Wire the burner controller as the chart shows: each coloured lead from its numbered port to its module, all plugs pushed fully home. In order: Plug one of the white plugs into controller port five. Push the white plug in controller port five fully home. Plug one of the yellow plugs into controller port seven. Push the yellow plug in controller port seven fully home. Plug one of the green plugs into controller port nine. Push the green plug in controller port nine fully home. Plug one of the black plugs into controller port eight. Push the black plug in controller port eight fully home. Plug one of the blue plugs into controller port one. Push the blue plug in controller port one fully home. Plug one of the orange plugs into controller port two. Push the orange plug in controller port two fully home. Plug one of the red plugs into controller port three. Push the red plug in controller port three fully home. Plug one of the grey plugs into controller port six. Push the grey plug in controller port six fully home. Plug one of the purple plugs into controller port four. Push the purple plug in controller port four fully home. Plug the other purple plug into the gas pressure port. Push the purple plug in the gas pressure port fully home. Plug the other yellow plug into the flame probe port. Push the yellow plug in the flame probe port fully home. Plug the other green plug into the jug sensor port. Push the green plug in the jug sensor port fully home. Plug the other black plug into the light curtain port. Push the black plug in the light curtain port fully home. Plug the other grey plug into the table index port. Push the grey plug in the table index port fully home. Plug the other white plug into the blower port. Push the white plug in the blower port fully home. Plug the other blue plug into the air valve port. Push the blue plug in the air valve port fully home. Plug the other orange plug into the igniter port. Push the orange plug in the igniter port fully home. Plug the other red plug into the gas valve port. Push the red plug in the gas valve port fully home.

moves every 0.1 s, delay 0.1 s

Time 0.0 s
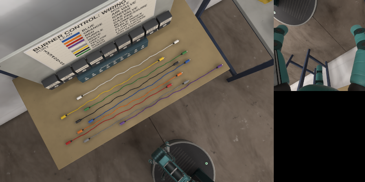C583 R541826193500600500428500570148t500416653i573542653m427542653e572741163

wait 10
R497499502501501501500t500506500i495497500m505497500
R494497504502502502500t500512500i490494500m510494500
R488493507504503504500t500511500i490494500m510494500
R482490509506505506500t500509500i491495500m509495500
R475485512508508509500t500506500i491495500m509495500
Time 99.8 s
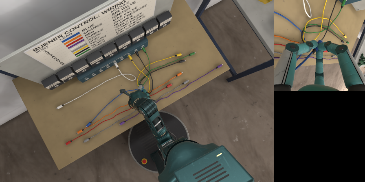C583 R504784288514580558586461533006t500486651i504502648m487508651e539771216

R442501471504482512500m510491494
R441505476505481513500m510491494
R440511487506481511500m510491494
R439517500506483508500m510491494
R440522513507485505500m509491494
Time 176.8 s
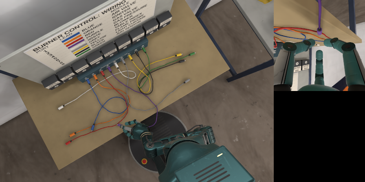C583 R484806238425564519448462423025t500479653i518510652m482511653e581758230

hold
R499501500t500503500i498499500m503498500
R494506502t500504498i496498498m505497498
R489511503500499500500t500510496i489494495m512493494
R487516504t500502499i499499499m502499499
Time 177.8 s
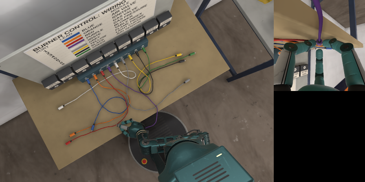C583 R478816239425564518449462423018t500483652i515509652m485509652e577762223

Rt500498501
Rt500498502
Rt500497502m503499500
Rt500499500i498499499m503498498
Rt500504498i493496497m508495496
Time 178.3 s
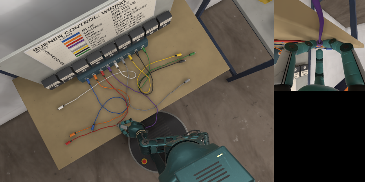C583 R478816239425564518449462423017t500484652i515508652m485508653e576762223

Rt500508496i488493493m512493493
Ri488493494
Rt500507497
Rt500507497
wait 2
R501500500
R501493500e501491498
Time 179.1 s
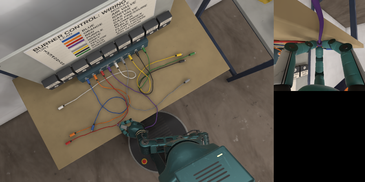C583 R478816239425564518449462423007t500485651i513507651m495503647e576762223

R500485500e501483499
R500481500t500505498i493496496m498501501e500479499
R500486500m497501502e500484499
R500493500i493495496
Rt500503499i496496498
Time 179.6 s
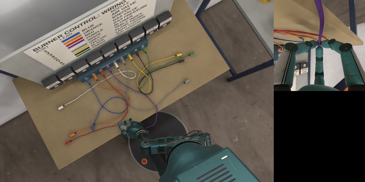C583 R478810239426564518449462423008t500485651i513507651m494503647e576755223

Rt500502499i497497498m497501501
R500499500t500503499i497497499
Ri497497499
R500498500i497497499m500500501
R499491502500501500500i496496498
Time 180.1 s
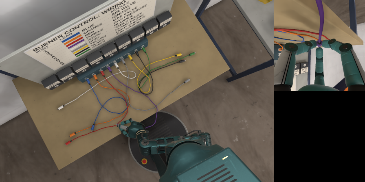C583 R478810239426564518449462423011t500484651i513508652m491505649e576755223

R498483507500503499500i496496497
R494478520501510496500t500504499i495496498
R491477534502516493500i496496498
R491477546501520492500t500505498i495496497m501499499
R495478554500522492500t500506497i493495496m503498498
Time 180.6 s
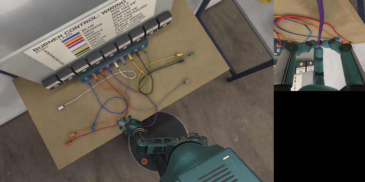C583 R476802247432568527438466430010t500484652i513508652m492505650e570758218

R500478559500519495500t500507497i492494496m504498498
R505478560501516499500t500508497i491493495m504498498
R510479560502514501500t500508496i490492494m504498497
R513480559502513502500t500509495i488491493m504497497
R515480559502512503500i488491493
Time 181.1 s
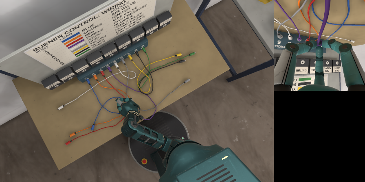C583 R477791277447572546417470452006t500485652i513507652m495503648e549763213

R516481559502512503500i488491493m502499499
R516481559503512503500i488491493
R515480559502512503500i488491493
R516479558502512503500i488491493
R515480557501512504500i488491493
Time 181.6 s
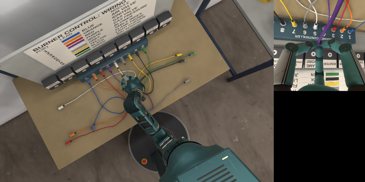C583 R485780307454567558411466469006t500485651i513507652m496502647e534764223

R514484552501510504500t500509496i488491493
R511488546501508503500i488491493m501499500
R505497534501505501500i488491493
R499503523500503501500i489491493
R497504511t500510495i489491492
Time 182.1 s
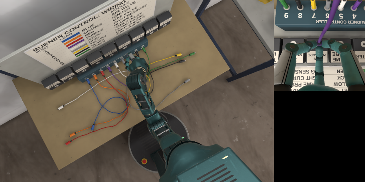C583 R491774332460564565409462482006t500485651i513507652m496502647e526760240

Rt500507497i493493495m497501502
Ri493493496
Ri493493496
Rt500505498i495495498m498501501
Rt500504498i496495497
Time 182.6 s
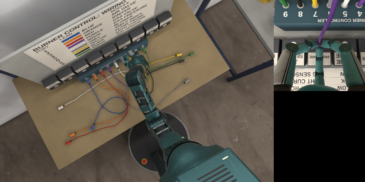C583 R490775335460564565409461483008t500485652i513507652m494503649e525760242

Ri495495497
Ri495495497
Ri496495497
Rt500505498i495495497
R499500502i495494497
R497501505i494494497m501500500
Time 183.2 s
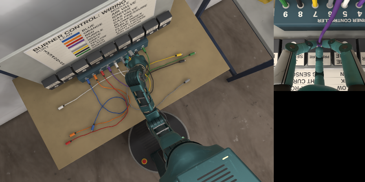C583 R490775335460564566409461483009t500485652i513508652m493504649e525760242

R496500507500499500500i494494496m501500499
R496500508i495494496
R496500507501499500500t500506497i495494496
R497500505502500500500i495494497
R498500502504500502500i495494497
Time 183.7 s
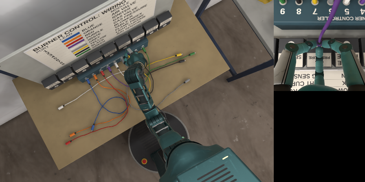C583 R488775338459564565410461482008t500485652i513507651m494504649e524759245

R499500501507500504500i495494497
R499501501508501505500t500505498i495494497
R499501502509501505500i494494497
R498501502506500504500t500507497i493493496m502499499
R498501502503500502500t500506497i494494497m500500501
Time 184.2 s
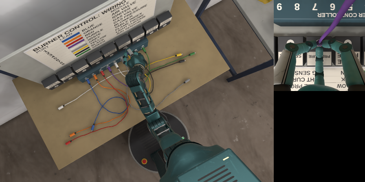C583 R488775339457554572412458479008t500485651i513508652m494504648e526761240

R498500504t500507497i493493496m501499499
R498500505t500508497i491491495m503499499
R497500506t500509496i490490494m504497497
R496500506t500510495i488489493m505497497
R496500506t500511494i486489491m505497496
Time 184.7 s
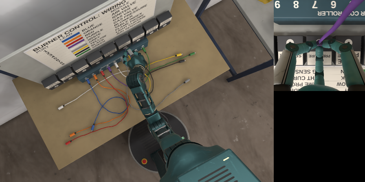C583 R488775340456551573413457478005t500486651i513507652m497502647e527761239

Ri486489491m504498497
Ri486488491m503498498
Rt500507497i489494494m501499500
Rt500508496i487493492m503498498
Ri487493493
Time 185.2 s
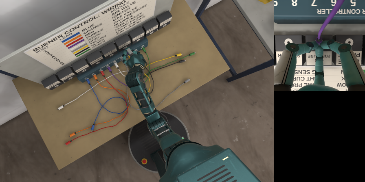C583 R487775341456551574413457477000t500488650i510506650m498501646e526760240

hold
hold
hold
hold
hold
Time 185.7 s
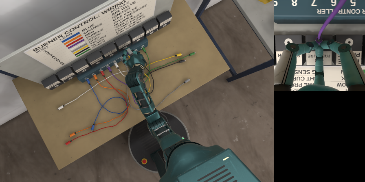C583 R487774341456551574413457477000t500488650i510506651m498501646e526760240

hold
R501502500
R501502499t500505498i492495495m499500501
R502502499503500501500t500497500i501500499m490506504
R502502498506500503500t500491502i508504501m484509506
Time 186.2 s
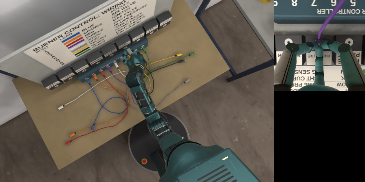C583 R487775341455551574413457477000t500488650i510506651m498501646e526761240

R502502498507500504500t500490503i509505502m485509506
R502502498507500504500t500491502i510506502
R502503497507501504500t500497501i505503502
R502506496506501504500i501501500
R502506495505500503500
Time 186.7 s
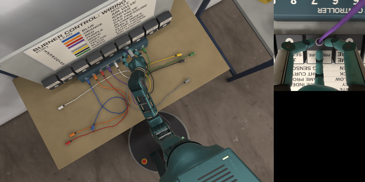C583 R488775340453539579415454472028t500477653i520511652m482510652e530762233

R502505496504500503500i499499500
R502504497503500502500
hold
hold
hold
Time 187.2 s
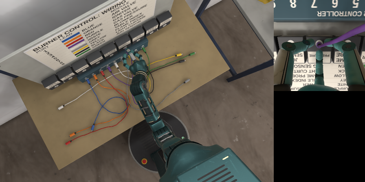C583 R488777338451532581417452469027t500478653i519511653m482511653e532763229

hold
hold
R500502500t500506500i495497500m505497500
R500505500
Rt500506500i495497500m505497500
R500502500t500506500i495497500m505497500
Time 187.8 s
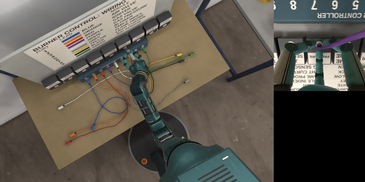C583 R488779338451532581417453470018t500483653i515509653m485509653e532763229

Rt500506500i495497500m501500500
Rt500501499i495497499m500500499
Rt500506497i493496496m509495495
Rt500514492i483490489m521488488
Rt500519490i479488485m525485484
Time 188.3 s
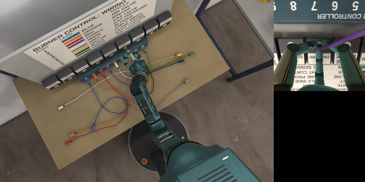C583 R488779338451532581417453469012t500486653i511507653m486508653e532763229

Rm524486485
Rt500519489i477487483m526485482
Rt500521487i474486480m529483479
Rt500523486i472484478m531482477
hold
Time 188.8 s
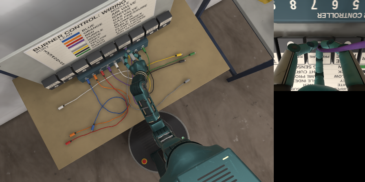C583 R488778338451532581418452469009t500488652i510506652m487507652e532763229

hold
R499500501496500497500i472485478
R498499503493501496500
R497500505494501497500
R496501507
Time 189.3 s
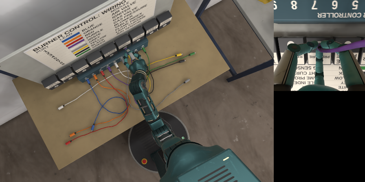C583 R488778338453537580416453472009t500488652i510506652m487507652e531763231

R495502509
R494503510499500499500
R493503511
R493503512i473485479m530482477
R494503510
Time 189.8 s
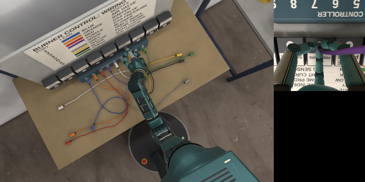C583 R487777340454538580415454473009t500488652i510506651m487507652e530762233

R495503508
R498503503
R501503498
R501503497
hold
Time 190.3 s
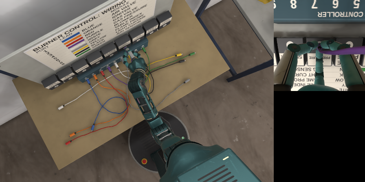C583 R488778340453538580416454473009t500488652i510506651m487507652e530763233

R501502498
hold
Rt500518490i478488485m524486484
Rt500506497i492495496m509495496
R501502497t500499500i501500500m499500500
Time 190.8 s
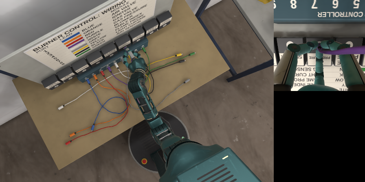C583 R488778340453538580416454473009t500488652i510506652m487507653e530763232

R502502497t500499500
R502502496t500499499i501501499m499501499
R502501496t500498499i502501499m500500499
R502500496t500494500i505503500m498501499
Rm497502499
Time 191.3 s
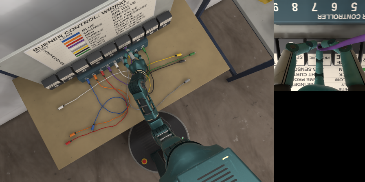C583 R488778338454539580415454473016t500485652i513507651m483510653e531763231

R501500499t500496501i504502501
Rm499500500
Rt500499500
R501498499
R505491493500501501500
R510483484499502503500
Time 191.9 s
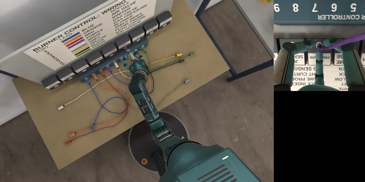C583 R489778337454539580415454473025t500480652i517510652m481511652e531763230

R520482471498506508500
R528485461496511514500
R534489454495516519500
R536491454494519522500
R533493463494522524500
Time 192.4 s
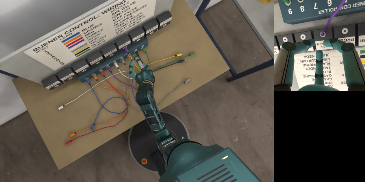C583 R500770322459535584422439488025t500480652i517510652m481511652e538764217

R529495474495523524500
R523497487497524523500
R519499498498525522500
R515500508500525521500
R512501514501526520500
